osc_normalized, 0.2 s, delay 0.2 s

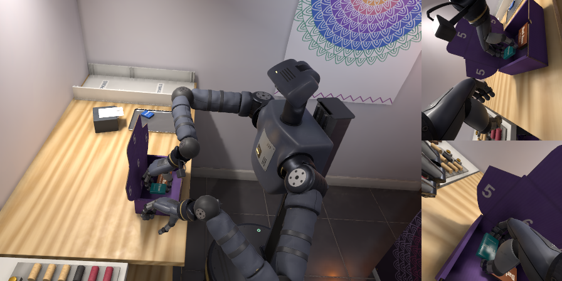R 520 12 938, 2 -1 -100, 98 -22 2, 53, tips 15 11 124, 21 79 125, 4 80 125, -13 73 121, -28 76 109. L 538 201 976, 51 9 -85, -47 86 -19, 45, tips 15 -17 124, 22 -77 125, 4 -77 126, -12 -78 122, -27 -80 109. Base. Camera 565 833 1834, -21 -75 -62, -98 20 9

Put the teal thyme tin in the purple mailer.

[-0.002, 0.002, -0.136, 0.000, 0.000, 0.000, 0.19, 0.000, 0.000, 0.000, 0.000, 0.000, 0.000, 0.000, 0.000, 0.000, 0.000, 0.000, 0.000, 0.000, 0.000, 0.000, 0.000, 0.000, 0.000, 0.000, 0.000, 0.000, 0.06, 0.000, 0.000, 0.000, 0.000, 0.000, 0.000, 0.000, 0.000, 0.000, 0.000, 0.000, 0.000, 0.000, 0.000, 0.000, 0.000, 0.000, 0.000]
